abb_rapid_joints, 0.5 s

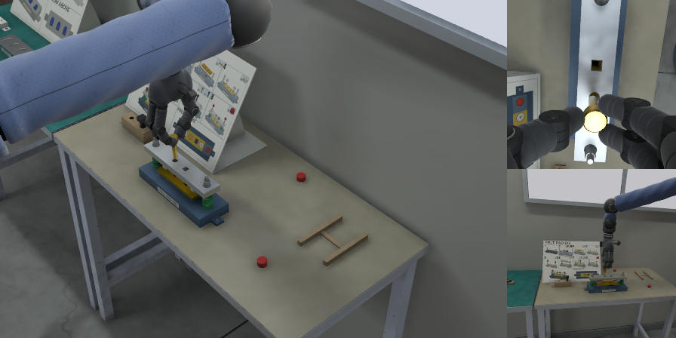R joints 101 38 -118 97 -69 6 -8, 797 -257 174, -1 -1 -100, -91 41 0, 12, tips 0 -18 176, 15 15 178, -15 18 178. Torso joints 810. Base. Camera -421 -1036 1221, 71 33 -63, 42 -91 0
MoveAbsJ [101.3,37.6,-117.8,96.8,-68.8,6.2,-8.0], vmax, fine, tool0;
g_MoveTo 12.1;
Set_thumb [0.0,-17.8,176.2];
Set_index [15.2,15.5,177.6];
Set_middle [-15.2,18.2,178.1];
Set_torso [809.5];
Set_base [0.0,0.0,0.0];

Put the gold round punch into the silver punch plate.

MoveAbsJ [100.6,37.4,-117.7,96.0,-68.8,6.7,-8.0], vmax, fine, tool0;
g_MoveTo 0.3;
Set_thumb [0.0,-8.2,172.5];
Set_index [15.2,9.7,175.8];
Set_middle [-15.2,8.2,174.1];
